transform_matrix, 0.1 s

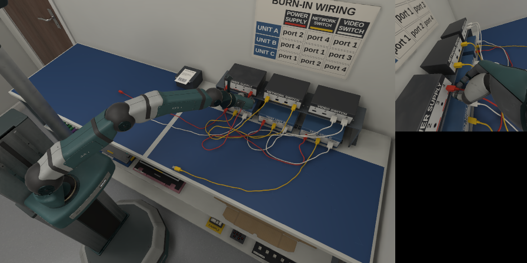R 497 740 1017, -16 85 -50, 94 -1 -33, 3, tips 15 33 124, 16 60 126, 7 43 71. Base. Camera 775 -40 1819, -38 49 -78, 86 50 -10
matrix: 0.292 0.942 -0.164 0.497 0.522 -0.013 0.853 0.740 0.802 -0.335 -0.495 1.017; gripper: 0.003; thumb: 0.015 0.033 0.124; index: 0.016 0.060 0.126; middle: 0.007 0.043 0.071
base: 0.000 0.000 0.000

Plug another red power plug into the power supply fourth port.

matrix: 0.293 0.942 -0.164 0.498 0.522 -0.014 0.853 0.735 0.801 -0.336 -0.496 1.025; gripper: 0.009; thumb: 0.015 0.029 0.125; index: 0.015 0.065 0.125; middle: 0.007 0.043 0.073
